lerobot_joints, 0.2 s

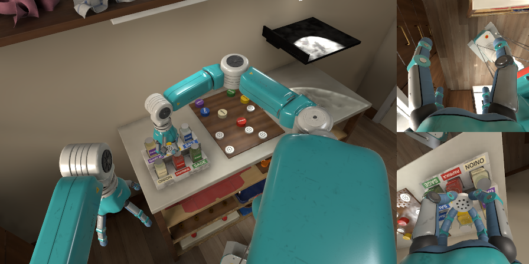R joints 88 52 -76 93 -84 87 -102, 500 -197 920, -1 -1 -100, 95 -33 0, 33, tips 0 -23 123, 23 0 123, 0 23 123, -23 0 123. L joints 111 50 -76 93 -65 97 -22, 445 126 1088, 0 0 -100, 0 -100 0, 126, tips 0 73 123, 73 0 123, 0 -73 123, -73 0 123. Torso joints 383. Base. Camera 153 285 1659, 28 -60 -75, -93 -36 -5
{"right_j1.pos": 88.1, "right_j2.pos": 52.0, "right_j3.pos": -76.4, "right_j4.pos": 92.7, "right_j5.pos": -84.3, "right_j6.pos": 87.3, "right_j7.pos": -102.4, "right_grip.pos": 26, "right_thumb_x.pos": 0.0, "right_thumb_y.pos": -22.9, "right_thumb_z.pos": 122.8, "right_index_x.pos": 22.7, "right_index_y.pos": 0.0, "right_index_z.pos": 122.7, "right_middle_x.pos": 0.0, "right_middle_y.pos": 23.2, "right_middle_z.pos": 122.9, "right_ring_x.pos": -23.4, "right_ring_y.pos": 0.0, "right_ring_z.pos": 122.5, "left_j1.pos": 111.0, "left_j2.pos": 49.7, "left_j3.pos": -76.0, "left_j4.pos": 92.7, "left_j5.pos": -65.2, "left_j6.pos": 96.6, "left_j7.pos": -21.8, "left_grip.pos": 100, "left_thumb_x.pos": 0.0, "left_thumb_y.pos": 72.7, "left_thumb_z.pos": 123.1, "left_index_x.pos": 72.8, "left_index_y.pos": 0.0, "left_index_z.pos": 123.1, "left_middle_x.pos": 0.0, "left_middle_y.pos": -72.8, "left_middle_z.pos": 123.1, "left_ring_x.pos": -72.8, "left_ring_y.pos": 0.0, "left_ring_z.pos": 123.1, "t1.pos": 383.1, "forward.pos": 0.0, "left.pos": 0.0, "turn_left.pos": 0.0}

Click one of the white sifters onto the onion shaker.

{"right_j1.pos": 88.9, "right_j2.pos": 45.1, "right_j3.pos": -76.5, "right_j4.pos": 83.9, "right_j5.pos": -85.4, "right_j6.pos": 87.2, "right_j7.pos": -113.1, "right_grip.pos": 14, "right_thumb_x.pos": 0.0, "right_thumb_y.pos": -10.9, "right_thumb_z.pos": 117.6, "right_index_x.pos": 5.7, "right_index_y.pos": -1.0, "right_index_z.pos": 114.7, "right_middle_x.pos": 0.0, "right_middle_y.pos": 4.8, "right_middle_z.pos": 114.2, "right_ring_x.pos": -6.4, "right_ring_y.pos": -1.0, "right_ring_z.pos": 114.5, "left_j1.pos": 111.0, "left_j2.pos": 49.7, "left_j3.pos": -76.0, "left_j4.pos": 92.7, "left_j5.pos": -65.2, "left_j6.pos": 96.6, "left_j7.pos": -21.7, "left_grip.pos": 100, "left_thumb_x.pos": 0.0, "left_thumb_y.pos": 72.7, "left_thumb_z.pos": 123.1, "left_index_x.pos": 72.8, "left_index_y.pos": 0.0, "left_index_z.pos": 123.1, "left_middle_x.pos": 0.0, "left_middle_y.pos": -72.8, "left_middle_z.pos": 123.1, "left_ring_x.pos": -72.8, "left_ring_y.pos": 0.0, "left_ring_z.pos": 123.1, "t1.pos": 383.1, "forward.pos": 0.1, "left.pos": 0.0, "turn_left.pos": 0.0}
